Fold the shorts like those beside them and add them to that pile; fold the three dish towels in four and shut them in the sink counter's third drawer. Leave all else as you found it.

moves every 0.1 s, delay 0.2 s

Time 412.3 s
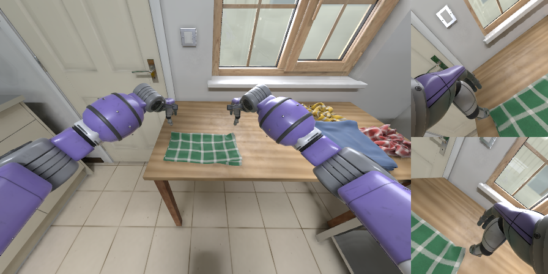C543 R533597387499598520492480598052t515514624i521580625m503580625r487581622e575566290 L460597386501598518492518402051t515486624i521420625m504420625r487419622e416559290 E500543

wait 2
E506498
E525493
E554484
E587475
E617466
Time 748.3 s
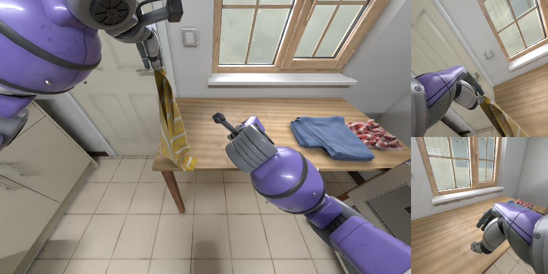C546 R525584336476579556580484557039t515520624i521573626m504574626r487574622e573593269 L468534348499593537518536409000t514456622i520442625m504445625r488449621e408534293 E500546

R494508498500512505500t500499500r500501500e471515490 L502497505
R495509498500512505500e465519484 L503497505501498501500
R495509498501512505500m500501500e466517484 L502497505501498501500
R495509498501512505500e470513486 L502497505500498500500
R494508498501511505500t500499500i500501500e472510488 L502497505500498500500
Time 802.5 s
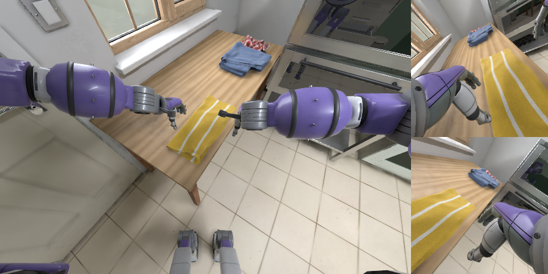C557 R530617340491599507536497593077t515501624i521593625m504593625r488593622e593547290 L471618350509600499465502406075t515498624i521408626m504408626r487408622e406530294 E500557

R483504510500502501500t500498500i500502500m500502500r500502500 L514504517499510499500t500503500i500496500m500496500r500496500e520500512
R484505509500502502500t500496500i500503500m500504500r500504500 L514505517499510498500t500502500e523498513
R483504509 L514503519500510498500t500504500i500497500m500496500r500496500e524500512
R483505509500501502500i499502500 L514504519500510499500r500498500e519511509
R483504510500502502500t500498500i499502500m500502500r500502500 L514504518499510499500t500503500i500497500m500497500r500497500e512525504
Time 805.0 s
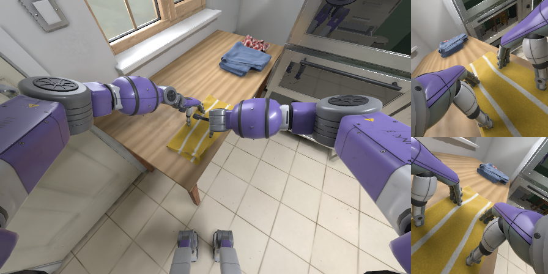C557 R510636351486599508541498591092t515493624i521600626m504600625r487600622e571559297 L487636366513599491436502423091t515506624i521400626m504400626r487400622e427552301 E500557

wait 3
R500501501
L500501500
R499501500
hold
hold
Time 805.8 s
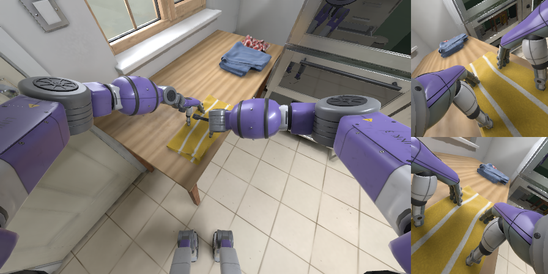C557 R510636352486599508541498591092t515493624i521600626m504600625r487600622e571560298 L486636366513599491436502423091t515506624i521400626m504400626r487400622e427552301 E500557

hold
R500501500m501501500 L500501500
R500502500
L500501500
hold
Rt501500500
L500501500500500500500
Lm500500499
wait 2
R500502500m500499500 L500501500r501500500
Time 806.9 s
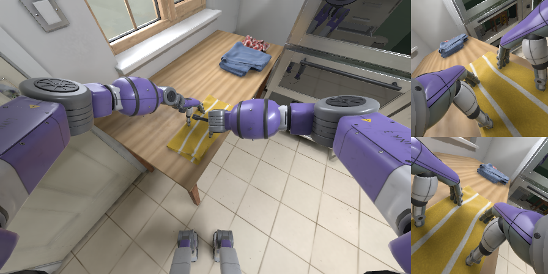C557 R510636352487599509541498591092t515493624i521600626m504600625r487600622e571560298 L486636366513599492436502423091t515506624i521400626m504400625r488399622e427552301 E500557

R500503500 L500502500m500500501
Lt501501500
hold
Lr499500500
Rm499500501
hold
Rt501501500 L500502500
L500503500
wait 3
Rt500504501m500499500r500496499 Lt500497501i499501500m500501500r500504500
Rt500509502i500496501m500498500r500495499 Lt500491502i499505501m500503500r500506500
Rt500515502i500493501m500496500 Lt500484502i499508501m500504500
Rt500515502i500493502r500499500 Lt500482502i500508502m500505501
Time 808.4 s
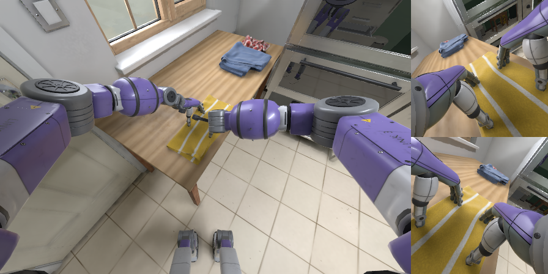C557 R510636352487599509541497591090t515495625i521599626m504600625r487597621e571560298 L487636367513599492436502423090t515506625i521401626m504401625r488403622e427553301 E500557

Rt500513501i500495501m500496501
Rt500508500i500498500r500499500 Lt500491500i500502500m500503500r500502500
Rt500504500i500500499 Lt500496500i500499499m500501500
Rt500505500i500500499m500497500r500498500 Lt500495500i500500499m500502500
Rt500508500i500497500m500495500r500498500 L500504500t500491500i500502500m500503500r500502500
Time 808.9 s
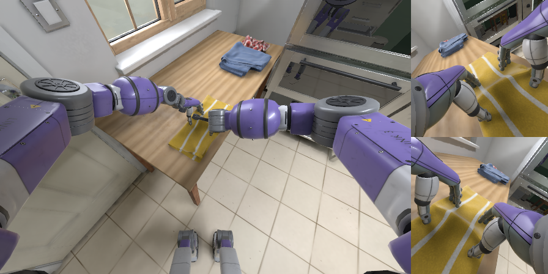C557 R510636352486599508541498591073t516507626i521592627m504598626r487595621e571560298 L486636367513599491436501423073t516495626i521409627m504405625r488407622e427552301 E500557

Rt500511499i500495500m500495500 Lt500490500i500504500m500504500
Rt500514499i500493500m500494500r500498500 Lt500486499i500506500m500505500r500502500
Rt500514498i500493499m500493500r500496500 Lt500484499i500507500m500506500r500502500
Rt500509498i500493499m500491500r500492500 L500504500501500499500t500485498i500507499m500506499r500504500
Rm500491500r500491500 Lt499492498m500506499r500505500
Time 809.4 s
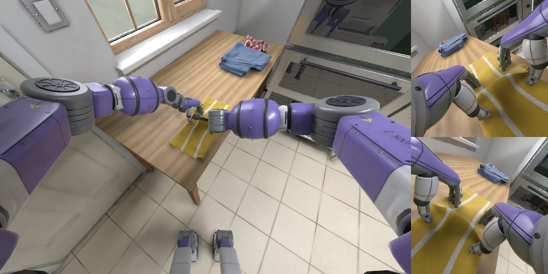C557 R510636352486599508541498591055t516518625i521584626m504593625r488592621e571560298 L486636367513599491436501423059t516486625i521415627m504409625r488409621e427552301 E500557

Rt499497500i500500499m500495500r500496501 Lt499500499i500500499m500503500r500503500
Rt499487501i500506500m499500500r500503501 Lt499511501i500494500m499499501r500499500
Rt499482501i500509500m499503501r500506500 Lt499516501i500491500m499497501r500496500
Rt499483500i500508500r500505500 Lt499517500m499496500
Rt499486500m500503501 Lt498516499m500497500
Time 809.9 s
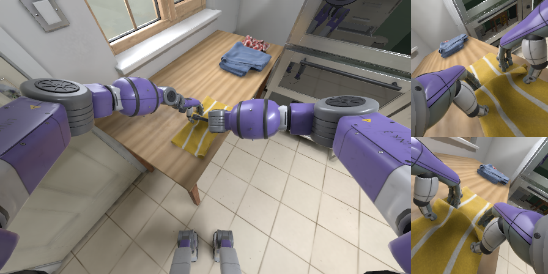C557 R510636352486599509541497591058t516514625i521586626m504588625r488588622e571560298 L487636367513599492436503423057t516485625i521414626m504412625r488411622e427553301 E500557

Rt499490499m500503500r500501500 Lt498512499m500498500
Lt498509499m500498500
Rt500501500i500498500m499501500r500498500 Lt499500500i500501500m500501500r500502500
Rt500506501m499498500r500494500 Lt500493501r500505500
Rt501516501i500493500m500495500 Lt501481501i500506500m500504500
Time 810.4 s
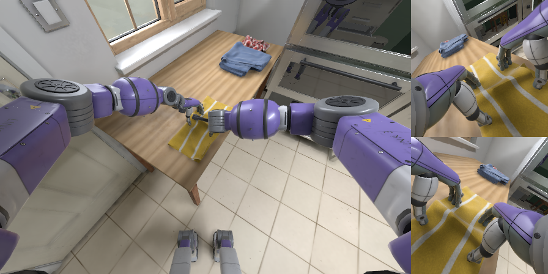C557 R510636352487599509541497591075t515500624i521590625m504589625r487590622e571560298 L487636367513599492436503423075t515501624i521411626m504410625r488410621e427553301 E500557

Rt501525499i500488500m500492500r500496500 Lt501472499i500511500m500507500
Rt501523499i500489500r500497500 Lt501471498i500512500m500508500r499502500
Rt500514498i500492499m500492500r500494500 Lt500481497i500510499m500508499r499506500
Rt500506499i500493499m499490500r500489500 Li500508498m499511499r500511500
Rt499500500m499490500r500488500 Lt499500500i500505499m499511500r500513500
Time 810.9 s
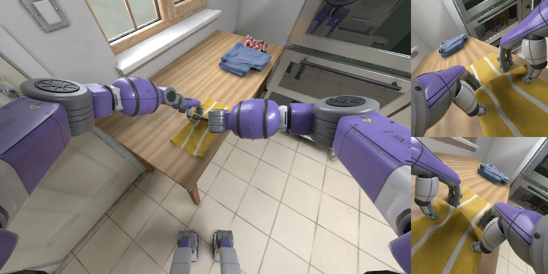C557 R510636352486599509541498591040t516524624i521576625m505582625r488582622e571560298 L487636367513599492436503423036t516472623i521424626m505417625r488416621e427553301 E500557

Rt500498500i500498500 Lt500503501i500502500
Rt500494501i500503501m500499501r499500500 Lt500507502i500497501m500501501r500502500
Rt500488501i500509501m500507501r500510500 Lt500515502i500490501m500493501r500491500
Rt499485501i500513501m500511501r500515500 Lt499519501i501487500m500488500r500487500
Rt499486500i500510500m499512500 Lt499519500i500489500m499488500r500487500
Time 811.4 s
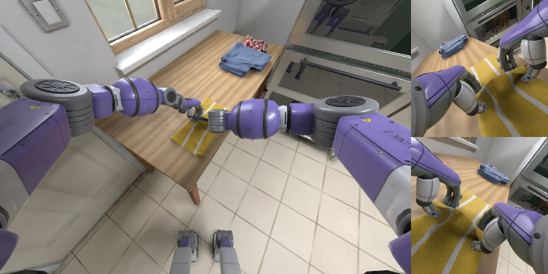C557 R510636352486599509541497591040t516520624i521576625m505575625r487575622e571560298 L487636367514599493436503423036t516475624i521425625m505425625r488425622e427553300 E500557

Rt499489500m499510501 Lt499516500i500494500m499491500r500493500
Rt499491500m499508501 Lt499512500m499495500
Lt499509500
Rt500501500i500498500m500501501r500499500 Lt499501500i500502500m500501500r500502500
Rt501509500i500497500m500498500r500495500 Lt500493500m500501500r500505500
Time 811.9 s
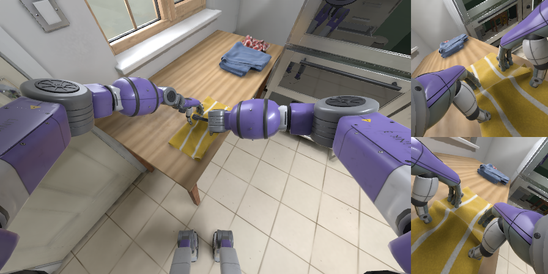C557 R510636352486599509541498591067t515504624i521586625m504587625r487586622e571560298 L487636367513599492436503423068t515495624i521414625m504411625r488413622e427553301 E500557

R501503500500500500500t501521499i500491500m500494500 Lt500483499i500507500m500504500
Rt502529496i500487499m500491499 Lt501472498i500512500m500507500
Rt501523496i500488498m500490499r500496500 Lt501473497i500513499m500509500r500503500
Rt500512498m500492500r500494500 Lt501484498r500504500
Rt499498501i500499500m500497500r500496500 Lt500499500i500501500r500502500
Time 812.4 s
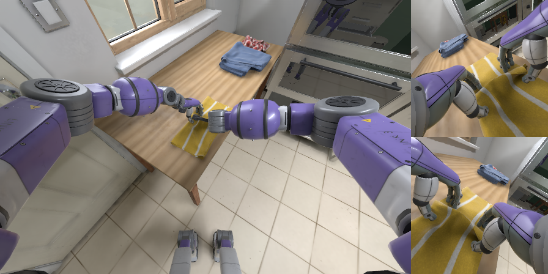C557 R510636352486599509541497591030t517531622i521572625m505580624r487581622e571560298 L487636367514599492436503423036t516472623i521426625m504416625r488418622e427553300 E500557

Rt499485503i500507502m499502501r500502500 Lt499514502i500493500m500501500r500499500
Rt499479503i500511502m499505501r500506500 Lt498520503i500489501m500499501r500497500
Rm499505501 Lt499518502r500497500
Rt499488500i500505500m499505501 Lt499515501
Rt499492500m499504501 Lt499513500
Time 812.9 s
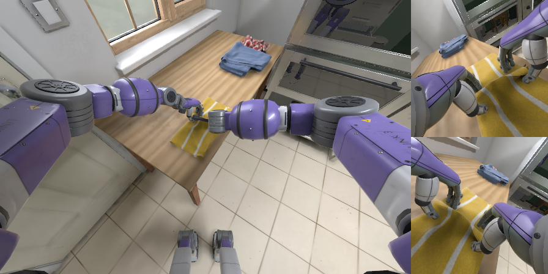C557 R510636352486599509541497591049t516517624i521580626m504580625r487582622e571560298 L487636367514599493436503423047t516481624i521419626m504418625r488418622e427553301 E500557

Rt499493500m499504501 Lt499510500m499499500
Rt500498500i500498500m500502501r500498500 Lt499506500i500502500m499501500r500502500
Rt500501500i500499500 Lt499496500r500505500
Rt500510499i500496499m500498500r500494500 Lt500487499i500505499m500503499r500506500
Rt501517499i500493499m500496500 Lt501479498i500508499m500505499
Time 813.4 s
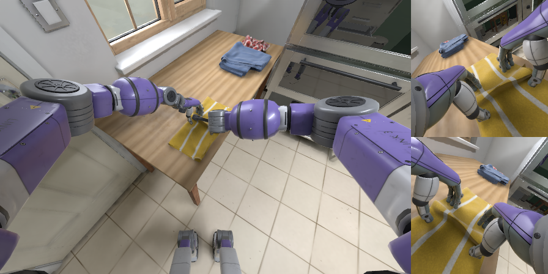C557 R510636352486599509541497591056t515510624i521581626m504581625r487581622e571560298 L487636367513599492436503423056t515490624i521420626m504418625r488421622e427553301 E500557

Rt501523496i500489498m500493499 L499504500t501473495i500512498m500507498
Rt501521496i500489499m500491499r500496500 Lt501479496i500511499m500508499r500503500
Rt500509498r500494500 Lt500492499i500506500m500508500r500506500
Rt500499501i500498500m499494500r500493500 Lt500502501r500507500
Rt499495502r500493500 Lt499506502m500505500r499507500
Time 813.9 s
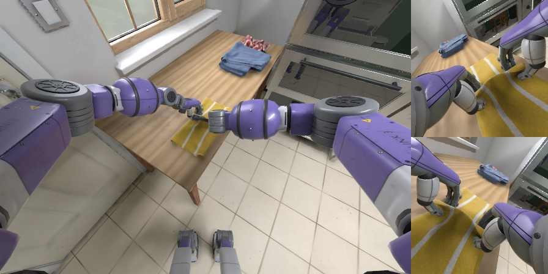C557 R510636352486599509541497591021t516535621i521567624m505574624r487574622e571560297 L487637367514599493436503423018t516463621i521433624m504426624r488426621e427553300 E500557

Rt500495502i500501501r500496500 Lt499506502i500499501r499504500
Rt500492502i500504501m500501501r500502500 Lt499509502i500495501m499499501r500498500
Rt500488502i500507501m500505501r500507500 L498503500500499500500t499513502i500492501m499495501r500493500
Rt499488501i500507500r500508500 Lt500513501i500492500r500492500
Ri500505500m500506501 Lt500513501m500495501r500493500
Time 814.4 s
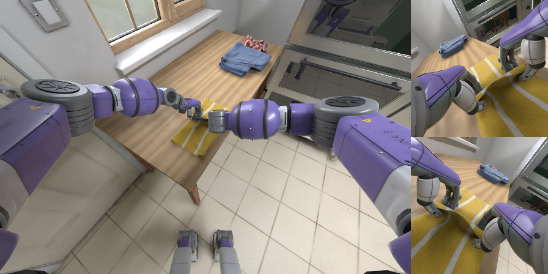C557 R510636352486599509541497591034t516523624i521573625m504572624r488573622e571560298 L487636367514599493436504423031t515473623i521427626m504427625r488427621e427553301 E500557

Rt499493500 Lt499512501m500496501r500497500
Rm499504501 Lt499510501
Rm499504501 Lt499509501m500497501
Rt500502500m500501501r500496500 Lt499499500i500501500m499500500r500505500
Rt501510499i500496500m500499500r500495500 Lt500491499i500504499m500503499r500506500
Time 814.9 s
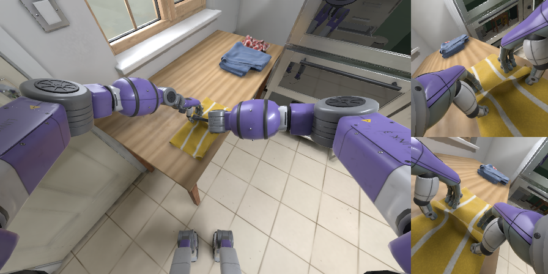C557 R510636352486599509541497591045t515516624i521576625m504576624r488577622e571560298 L487636367514599493437504423044t516483624i521424625m504423625r488423621e427553301 E500557

Rt501519497i500491499m500496500 Lt500482497i500509499m500505499
Rt502527493i500486498m500493499 L499504499t502473493i500513497m500508498
R501503500500500500500t502525492i500486497m500490498r500497500 Lt502474492i500514497m500509498r500502500
Rt501515496i500490498m500491499r500495500 L499503499500500500500t501484495i500510498m500509499r500504500
Rt500504500m500493500r500494500 Lt500494499r500505501
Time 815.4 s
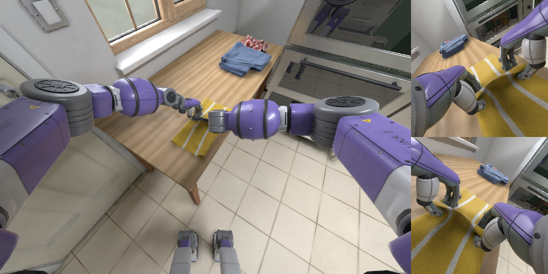C557 R510636352486599510541497591009t517543618i521562623m505570624r488571622e571560297 L487637367514599493436504423009t517458619i521437622m504429624r488430621e427553300 E500557

R500502499500501500500t499498502i500497500r500493500 Lt499500501i500503500m500504500r500506501
Rt499496502i500498500r500494500 Lt499502502i500502500m500503500r500505500
Rt499494503i500500501m500499501r500495500 Lt499505503i500501501m500501501r500505500
Rt499494503 L499503499500500500500
R501502499500500499500t499494502i500501501r500497500 Lt499504502i500499501r499504500
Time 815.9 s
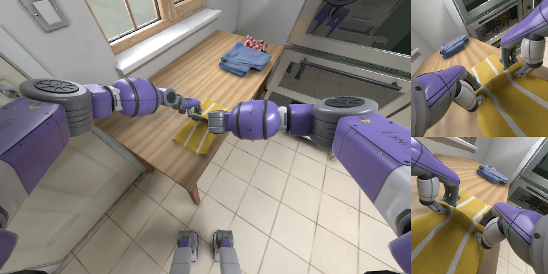C557 R510636352487599510541496591007t516540621i521561624m505563624r488563622e571560297 L487637367514599494436504423006t517459621i521439624m504436624r488436622e427553300 E500557

Rt500500501i500499500m500499501r500496499 Lt499501501i500501500m500501501r499504500
Rt500500501 Lt499501501
Rt501505499i500497499m500498500 L499503499499500499500t500495499i500503499m500502500r500503500
Rt501508497i500495498m500497499r500498500 Lt500493497i500504499m500503499r500503500
Rt501513495i500492498m500495499 Lt501487495i500508498m500505499r500503500
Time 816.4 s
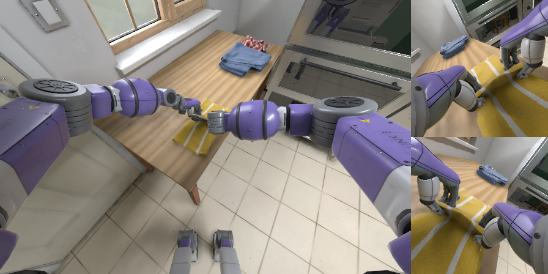C557 R510636352488599511541495591008t516538623i521560624m505562624r488559621e570560298 L487636367515599495436505423006t516461622i521441624m504438624r487439622e426553300 E500557

R500502499500500500500t501512495 Lr500503499
Rt502518492i499489497m500493498 Lt502482492i499511496m500505498r501504498
Rt502520491i499488496m500492497r500499500 Lt502481492i499512496m500505498
Rt502520491i499488495 Lt502480491m500506498
R501503500t502521491i499487495m500493498r500498500 L499503499500500500500i500513495r500501500
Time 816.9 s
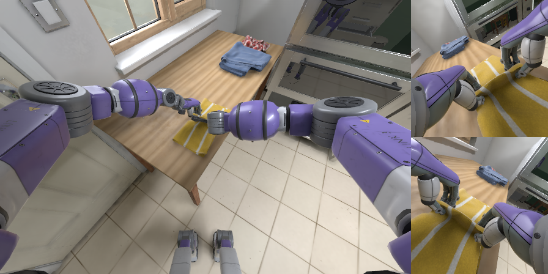C557 R510636352488599511541495591002t517542622i521558624m505560624r488557621e570560298 L487637367515599494436505423001t516458622i521442624m504441624r488442620e426553300 E500557

R501503500500500500500t502521490m500494498 Lt502479490i499514495m500507498
Ri500486495m500494498r500498500 L499503499
Rt502522490m500494498 Lr500501500
Li500515494m500507497
Ri498485494m500494498r500499500
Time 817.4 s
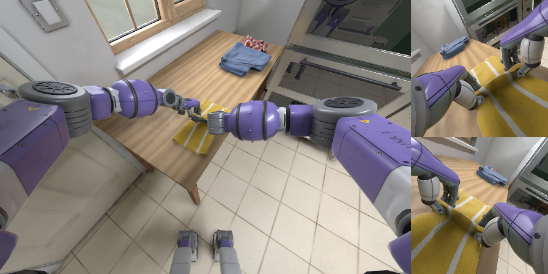C557 R510636352487599512541495591000t517542622i522558625m505557624r488555621e570561297 L487636367515599495436506423001t516457622i520442625m504442624r488443621e426553300 E500557

Rt502523489m500493498r500498500 Lt503478489r500502500
hold
Ri500484494
Rm500493497 Lr500502499
hold
hold
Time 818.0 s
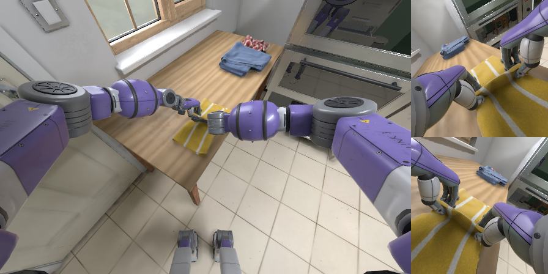C557 R510636352487599512541495591000t517542623i521558625m504556624r488553621e570561297 L487636367515599495436506423001t516457622i521442625m504442624r488443621e426553300 E500557

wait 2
R501498500 L498498500
R501493500 L498493500
R500489500 L499489500
R500488500 L500488500
R500488500e502491503 L500488500
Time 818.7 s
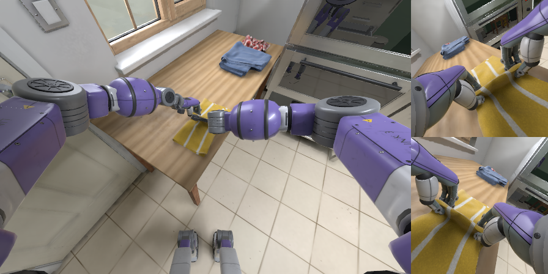C557 R510633351487599511541495591000t517542623i522557625m504555624r488553621e571559297 L486634366515599494436506423000t516457622i521442625m503442624r488444620e424551300 E500557

R500488500 L500488500
R500488500 L500488500
R500490499 L500490499
R501494500 L500493500
hold
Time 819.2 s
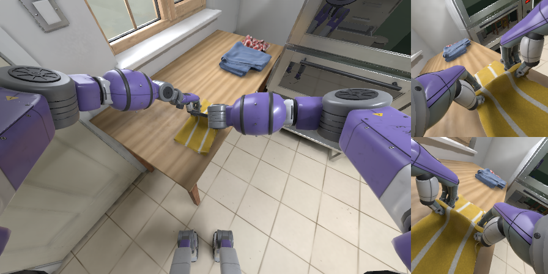C557 R510627351488599511541495591000t517542623i522557625m504555624r488553621e573556298 L486628366515599495436506423000t516457622i521442625m503442624r488444620e422546301 E500557

R500500500
hold
R500499500 L500499500
R500495500 L500494500
R500489500 L500489500e498488502
R500486500 L500486500e498486502
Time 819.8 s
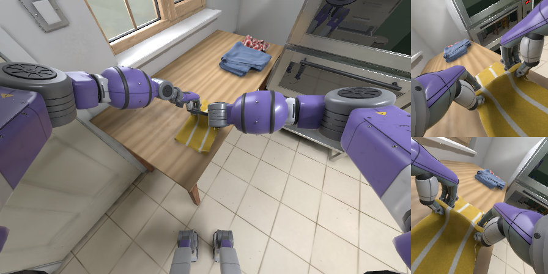C557 R510626351488599511541495591000t517542623i522557625m504555624r488553621e573555299 L486627366515599494436505423000t516457622i521442625m503442624r488444620e422545301 E500557

R500486500 L500486500e498487501
R500486500 L500486500e497489500
R500487500 L500487500
R500486500 L500487500
R500486500 L500486500
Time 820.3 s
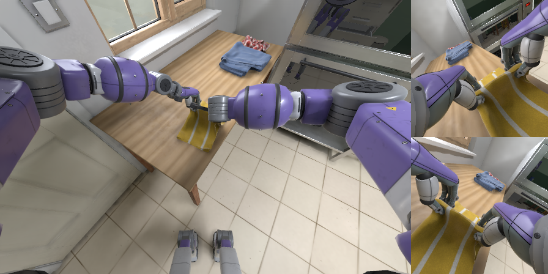C557 R510619351487599511541495591000t517542623i522557625m504555624r488553621e575551299 L486620366515599495436506423000t516457622i521442625m503442624r488444620e421538301 E500557

R501486500 L500486499
R500487500 L500487500
R500492500e501493502 L500491500
hold
hold
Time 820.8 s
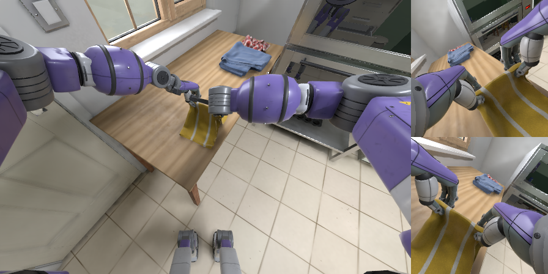C557 R510612351487599511541495591000t517542623i522557625m504555624r488553621e576548300 L486612366515599494436505423000t516457622i521442625m503442624r488444620e419534301 E500557

hold
hold
hold
hold
Rt501524489
hold
Ri498484493m501494497r500499500
Rt501524488i498483493m501493497
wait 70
R500494500 L500494500
R500487500 L500488500
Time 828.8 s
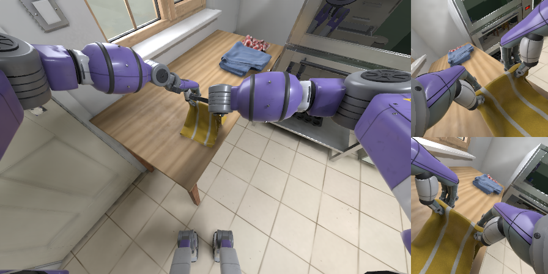C557 R510612351488599511541495591000t518543623i523558625m505555624r488552621e576547300 L486612366515599494436505423000t516457622i521442625m503442624r488444620e419534301 E500557

R500484500501500500500 L500485500501500499500
R500485499501500499500 L500486499
R500485500 L499485500e498488499
R500486500 L500485500
R501486500 L500485500
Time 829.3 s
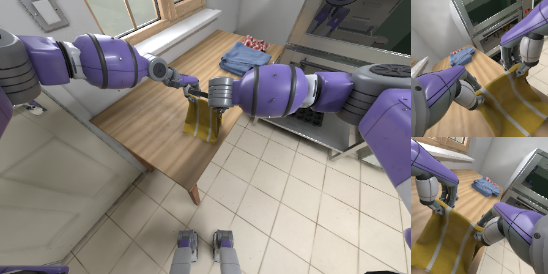C557 R510604351488599512541494591000t518543623i523558625m505555624r488552621e577544300 L486604366516599495436507423000t516457622i521442625m503442624r488444620e417529300 E500557

R501486500501500500500 L500486500500500500500
R500484500 L500484500501500499500
R500485500e500490502 L500485500
R500486500500500499500e500489502 L499486500
R500486500 L500485500
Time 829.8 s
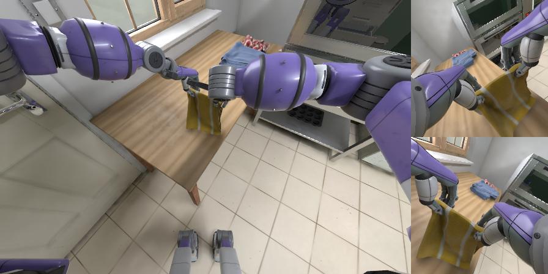C557 R510597351488598513541493591000t518543623i523558625m505555624r488552621e578540301 L486597366517599496436508423000t516457622i521442625m503442624r488444620e416525299 E500557

R500485500501500500500 L500485500
R500486500501499500500 L499487499501499500500
R501489498501496500500 L499489494501496500500
R501493496501493500500 L499493488501493500500
R502494495501491500500 L500494485501491499500e496479494
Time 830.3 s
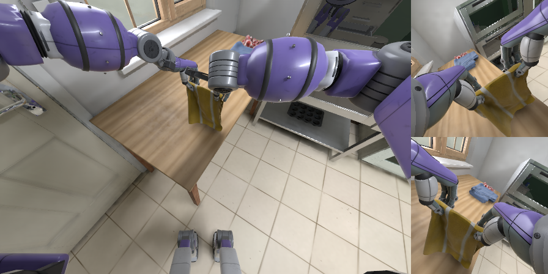C557 R510590351489598514539491592000t518543623i523558625m505555624r488552621e579537300 L486590365517599497438509422000t516457622i521442625m503442624r488444620e414519298 E500557

R502495495501491500500 L500495485500491499500e492489493
R502495495501490500500 L500495485500490500500e489498493
R502495495500490500500 L500495486500490500500
R502494495500490500500 L500495486501490500500
R502495495501491500500 L499495485501491499500
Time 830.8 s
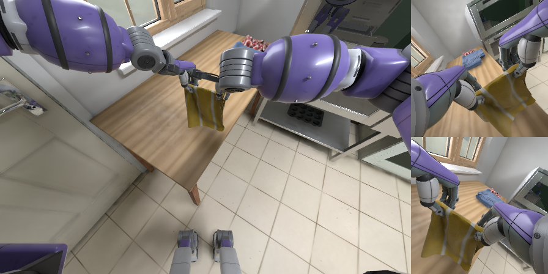C557 R511587349486598514523490597000t518543623i523558625m505555624r488552621e585535297 L486587358518598502452510413000t516457622i521442625m503442624r488444620e410514295 E500557

R502495495501491500500 L499495485501491499500
R502495495501490500500t501524488 L499495486500490500500
R502495495501490500500 L500495486500490500500
R502495495501491500500e511493493 L500495486501491500500
R501494495501491500500 L500495486501491500500
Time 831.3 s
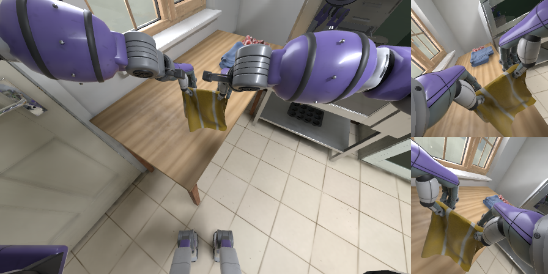C557 R512584345484598513504488599000t518543623i523558625m505555624r488552621e592533294 L486584350518598507470512405000t516457622i521442625m503442624r488444620e405516292 E500557

R502494496501491500500 L499495485501491499500
R502495495500490500500 L500495485501491499500
R502495495500491500500 L500496486500491500500
R501497497501495500500 L500497492
L500499497500498500500e503497501
